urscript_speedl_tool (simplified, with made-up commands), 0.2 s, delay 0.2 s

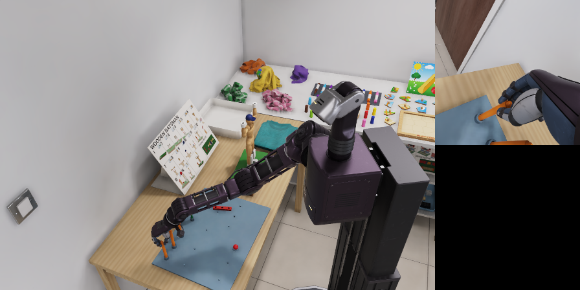R -310 1223 904, 0 100 0, -100 0 -6, 3, tips 13 31 104, 20 48 105, 5 46 105, -8 35 47, -18 35 43. Base. Camera 1335, -5 63 77, 100 8 0

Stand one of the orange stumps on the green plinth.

speedl(in_tool([0.005, -0.013, -0.092, 0.00, 0.00, 0.00]), a=5)
rq_move(255)
set_thumb([0.000, 0.000, 0.000])
set_index([0.000, 0.000, 0.000])
set_middle([0.000, 0.000, 0.000])
set_ring([0.000, 0.000, 0.000])
set_little([0.000, 0.000, 0.000])
set_base([0.000, 0.000, 0.00])
